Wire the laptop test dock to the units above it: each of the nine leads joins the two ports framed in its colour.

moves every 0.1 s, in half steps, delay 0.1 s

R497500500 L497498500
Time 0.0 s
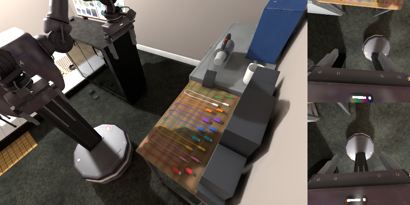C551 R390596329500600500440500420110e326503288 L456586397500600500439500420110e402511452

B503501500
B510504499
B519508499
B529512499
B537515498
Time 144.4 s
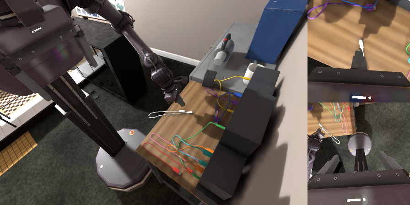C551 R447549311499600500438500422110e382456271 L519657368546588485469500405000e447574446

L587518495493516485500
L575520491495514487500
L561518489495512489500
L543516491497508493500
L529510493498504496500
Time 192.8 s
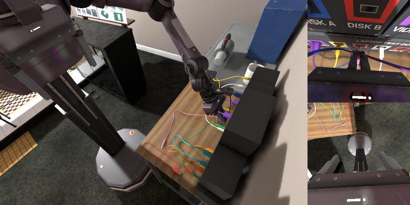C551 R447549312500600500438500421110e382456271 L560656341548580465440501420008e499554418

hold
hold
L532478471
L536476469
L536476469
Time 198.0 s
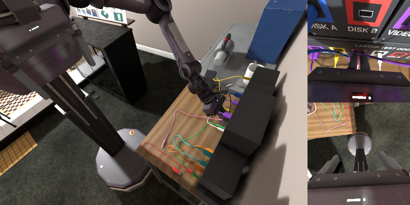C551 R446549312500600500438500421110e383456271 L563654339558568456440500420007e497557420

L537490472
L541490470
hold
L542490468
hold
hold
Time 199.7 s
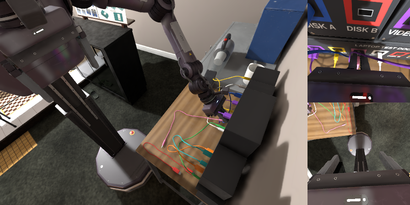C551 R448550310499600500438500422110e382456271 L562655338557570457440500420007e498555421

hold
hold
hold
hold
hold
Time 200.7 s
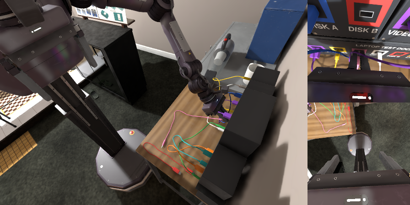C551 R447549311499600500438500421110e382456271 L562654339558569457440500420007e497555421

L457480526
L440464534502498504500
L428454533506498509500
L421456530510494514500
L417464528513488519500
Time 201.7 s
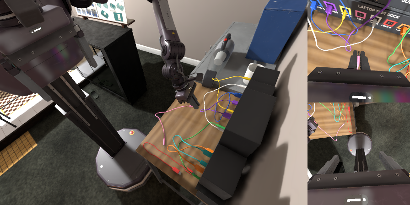C551 R447549311499600500438500422110e382456271 L528643354545587479458500409007e494542436

L459550513507472517500
L469564505504472515500
L476570503502474511500
L483564503503482507500
L489554502502490504500
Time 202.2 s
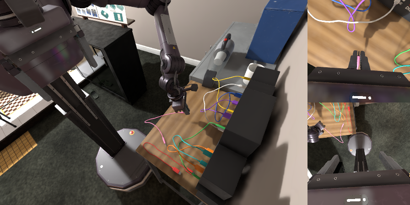C551 R447549311499600500438500421110e382456271 L520659356536593494483500402007e495552428

L493542500e500520478
L496528499500500500512
L498512499498500499500
hold
hold
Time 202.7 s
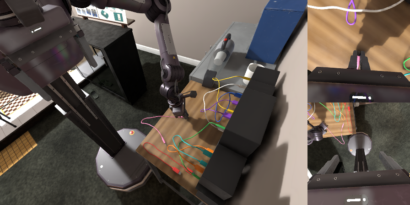C551 R447549311499600500438500421110e382456271 L519668357535593495486500401013e495557424

L500498500500500500500
hold
hold
hold
L496496499500500497500
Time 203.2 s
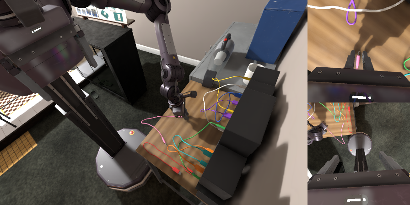C551 R447549311499600500438500421110e382456271 L519668357535594495486500401019e495557424

L490482500498500489500
L483468503496500478500
L474472502496500471500
L466482503496500468500
L466488503495500469500
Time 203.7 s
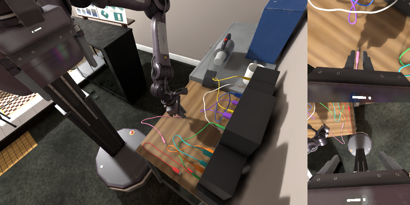C551 R447549311499600500438500421110e382456271 L515663357551586493486500401019e494556427

L472490505497500473500
L483494503497500483500
hold
hold
hold
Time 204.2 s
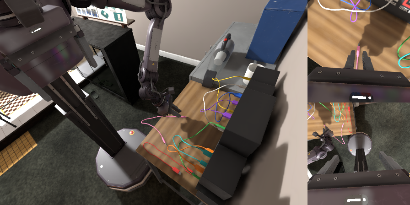C551 R447549311499600500438500422110e382456271 L510662358563577491486500401019e495557423

hold
hold
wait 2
L498498499
hold
hold
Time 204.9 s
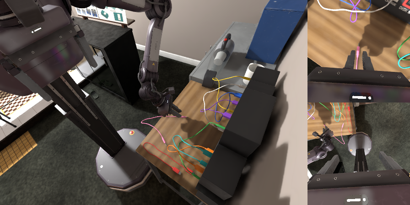C551 R447549311499600500438500421110e382456271 L510662358564577490486500401019e495557423

L506506499501502498500
L513512499501506498500
L513518499500506500500
L510520500500504500500
L501518498
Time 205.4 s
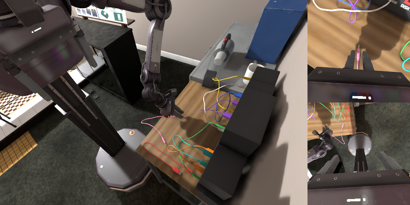C551 R447549311499600500438500421110e382456271 L513665358564576489482500402019e495557422

L497514500
L497506500
hold
hold
L497498500500500500480
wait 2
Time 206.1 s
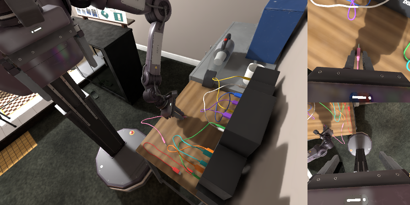C551 R447549311499600500438500421110e382456271 L514668357563576488482500402019e495559421

hold
hold
hold
hold
hold
L499474502500504500500e509478509
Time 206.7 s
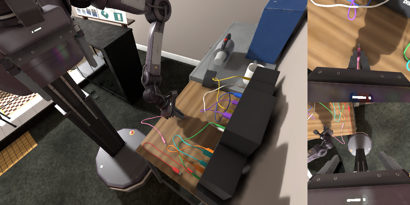C551 R447549311499600500438500421110e382456271 L514668358563577488482500402007e495559421

L500446503500510500500
L512424504500516500500
L528414502500522500500
L551422494500526500500
L568438484500526500500
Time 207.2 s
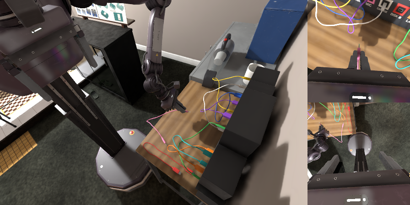C551 R447549311499600500438500421110e382456271 L517653358561577481470500405007e496547430

L581468469500526500500
L589498460500526500500e517492480
L588518462500524500500e522504464
L585528466500520500500
L573530473500516500500
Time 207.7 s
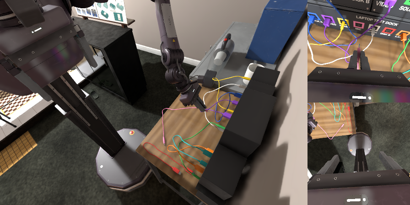C551 R447549311499600500438500422110e382456271 L540647350555577466448500415007e498540431

L559526478498510499500
L544516482500504497500
L529506483501502498500
L514500488
hold
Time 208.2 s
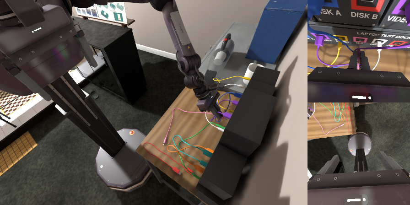C551 R447549311499600500438500421110e382456271 L556654344552576461440500420007e501546422

hold
hold
hold
hold
L499498502
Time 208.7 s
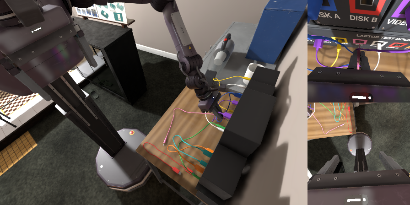C551 R447549311499600500438500421110e382456271 L556654343552576462440500420007e501546421

hold
hold
L497498500
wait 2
L498498499500502500500
L501498496
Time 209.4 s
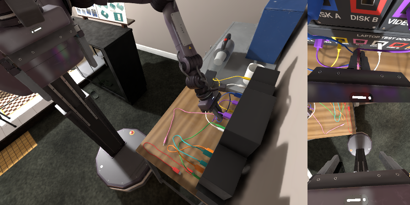C551 R447549311499600500438500421110e382456271 L557654343552577462440500420007e501546421

L503498492
L503498492
L505498493
L506498495
L509496491
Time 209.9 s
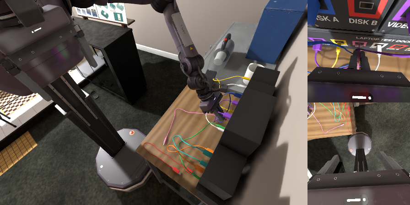C551 R447549311499600500438500421110e382456271 L558654342551577461439500420007e502546420

L516494487
L519496484
L518496485
L519494484
L520494485e508500479
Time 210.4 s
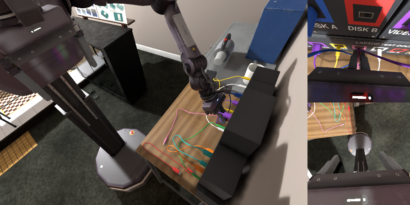C551 R447549311499600500438500421110e382456271 L560654340551577462439500420007e502547417

L521494483
hold
hold
L509494494
L499496502
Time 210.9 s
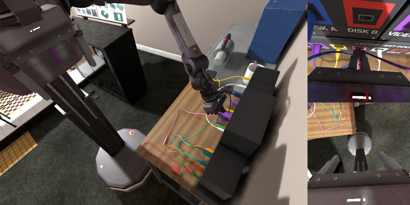C551 R447549312500600500438500421110e382456271 L561654340549578462439500421007e503547416

L494496501
L494496501
L494496501
hold
hold
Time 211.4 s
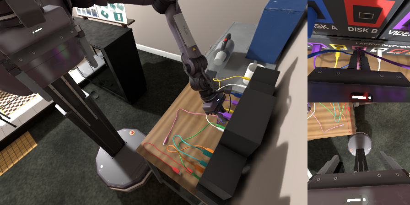C551 R447549311499600500438500422110e382456271 L561654340551577461440500420007e503547417

hold
L496496502500500500511
L497496500
hold
hold
hold
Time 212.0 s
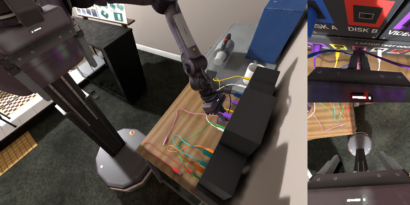C551 R447549311499600500438500421110e382456271 L560654340551577461440500420014e503547417

hold
hold
hold
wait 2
L483480510
L465460522500504500500
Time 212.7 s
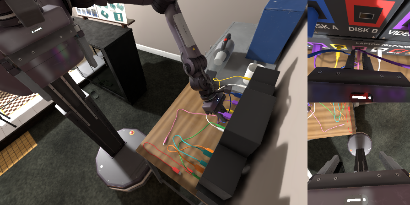C551 R447549311499600500438500421110e382456271 L560654340551577461440500420018e503547418

L443454533500510500500
L421460540502518501481
L410470542503526502500
L403480542503532502500
L401490540500534503500
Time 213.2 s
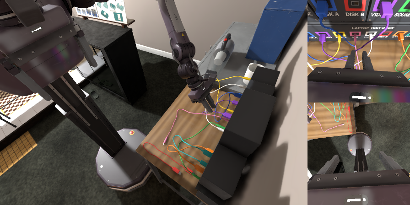C551 R447549311499600500438500421110e382456271 L544644350545578456430501429018e497537434

L403498537500536503500
L406502527503536502500
L409506512503536502500
L412514487503536502500
L418520464503536502500e518514478
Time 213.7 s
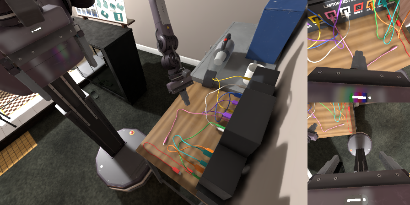C551 R447549311499600500438500422110e382456271 L517643358526580446410500457000e489531445

L420524447504536501500e529524462
L424528437503534500500
L428538432504534501500
L437546429504532501529
L456550430503526500500
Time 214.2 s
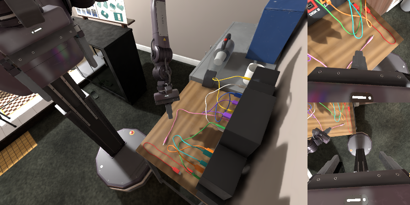C551 R447549311499600500438500422110e382456271 L496651343506582443401500489000e496539435

L471550436502520501500
L483542451502516501500
L491530467501510498500
L495514482
L496504495500500500500
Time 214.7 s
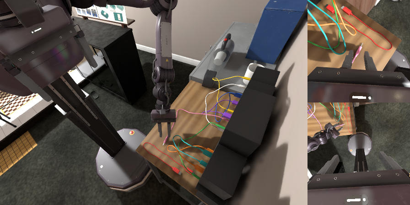C551 R447549311499600500438500422110e382456271 L489664328496583444400500508029e501551418

hold
hold
L499504492e504502483
L497510483
L498514486
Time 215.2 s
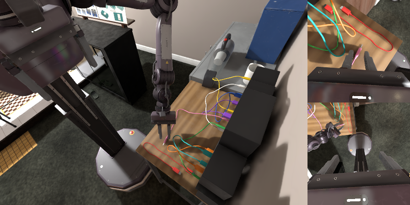C551 R447549311499600500438500421110e382456271 L489665327495583444400500508029e501551415

L496514495
L498508499
hold
L497498500
L497498500500500500471
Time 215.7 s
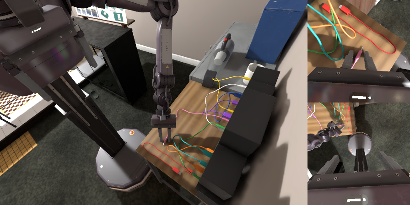C551 R447549311499600500438500421110e382456271 L489668325495583444400500508029e501554413

hold
hold
hold
hold
hold
hold
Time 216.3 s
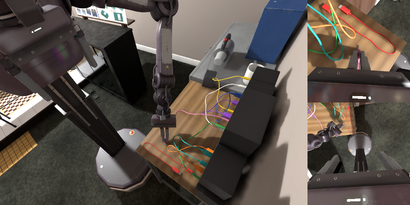C551 R447549311499600500438500421110e382456271 L489668325495583444400500508008e501554413

hold
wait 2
L500478514500492500500
L500454527500482500500
L505434521498474499500
L509424509498468499500
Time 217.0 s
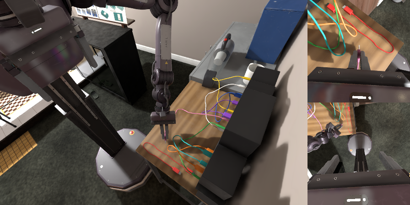C551 R447549311499600500438500422110e382456271 L489664328499583444400500501007e501551418

L517422500500464500500
L526426494500462500500e501470520
L535430488500462500500
L540434489501464498500
L545436488501464498500
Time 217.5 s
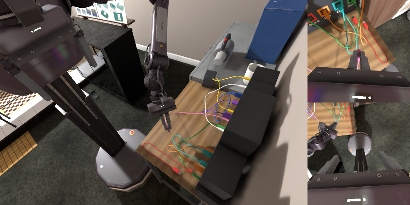C551 R447549311499600500438500422110e382456271 L496643328518583447405500467007e500542427

L548438484500464500500
L552444478500464500500
L557454471500464500500
L566468458500462500500e525506440
L573480448500464500500e527510423
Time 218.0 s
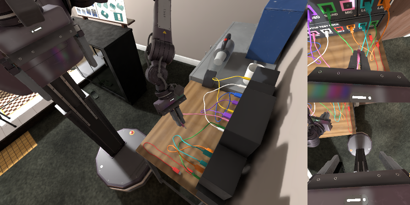C551 R447549311499600500438500421110e382456271 L510627323535583456422500437007e502540424

L569490446500472500500e520512426
L559498454500480500500
L546500466500488500500
L530500477500494500500
L514498488
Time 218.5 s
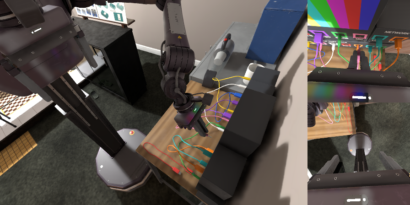C551 R447549311499600500438500422110e382456271 L529626310544583466439500420007e507543407

hold
hold
hold
hold
L502500494500498500500
L507500490
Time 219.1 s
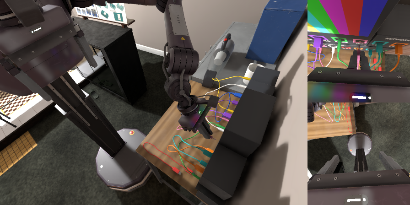C551 R447549311499600500438500421110e382456271 L531626308545583466440500420007e507543405

L507500490
L507498493
L505496493
L505498493
L509498491
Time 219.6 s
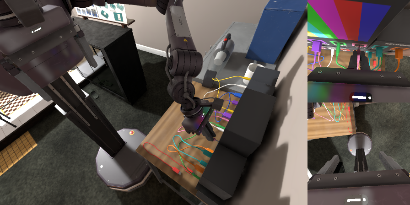C551 R447549311499600500438500422110e382456271 L533626306545583467441500419007e507544402

L512498489
L518498485
L519496484501498498500
L523496482
L528494478
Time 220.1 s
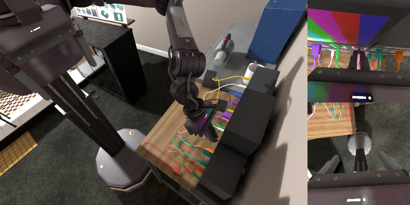C551 R447549312500600500438500421110e382456271 L534626305544584468441501420007e507544400

hold
L521494483
hold
hold
L509496491e502494504
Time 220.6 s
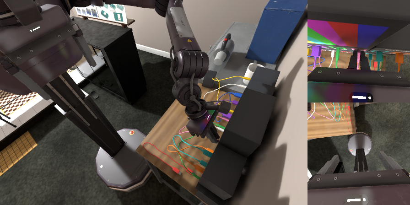C551 R446549312500600500438500421110e383456271 L535626304543585469441501420007e507544398

L498498499
L494498501
L494498501497500498500
hold
hold
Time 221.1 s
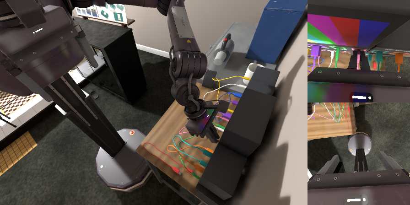C551 R448549311499600500438500422110e382456271 L535626304545584468441500419007e508543400

hold
hold
L496496499500500500511
L498496499
hold
hold
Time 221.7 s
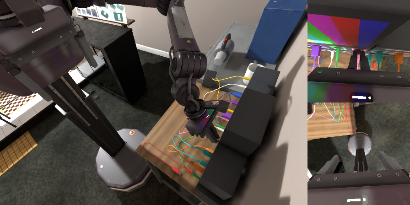C551 R447549311499600500438500422110e382456271 L535626304545583468441500419011e508543400

hold
hold
hold
hold
hold
L481480509
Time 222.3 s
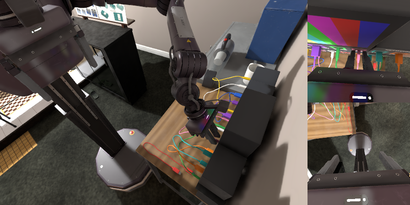C551 R447549311499600500438500421110e382456271 L536626304545583468441500419018e508543400

L463460518
L438456525502500504500
L416464529505500506504e502490504
L403490527507500507500
L397518521508500510500
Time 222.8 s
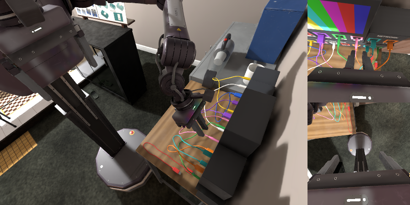C551 R447549311499600500438500421110e382456271 L523618310542585469441500419018e508541404

L400542518509500511500
L407556518509500511500
L414568515508502510500e489532470
L418574509508502510500
L424578503508500510500
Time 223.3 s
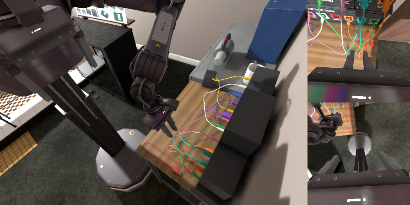C551 R447549311499600500438500422110e382456271 L497630315534591475441500420022e506549398

L430582500508500510500
L441582493507500507500
L454578490504502505500e480534466
L466562489502502504500e485522472
L480542491e488516479
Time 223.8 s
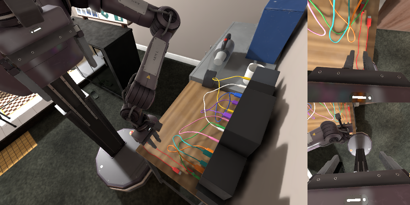C551 R447549311499600500438500421110e382456271 L480653314526595481440501420022e500561389

L490520493
hold
hold
hold
hold
hold
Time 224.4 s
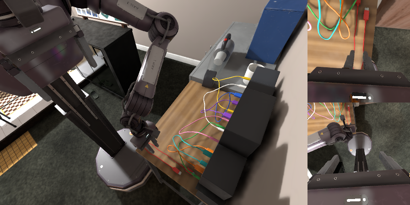C551 R447549311499600500438500421110e382456271 L477659312525595481440500420022e498563386

L500500500
hold
L499498502
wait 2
L502516497
L509532491
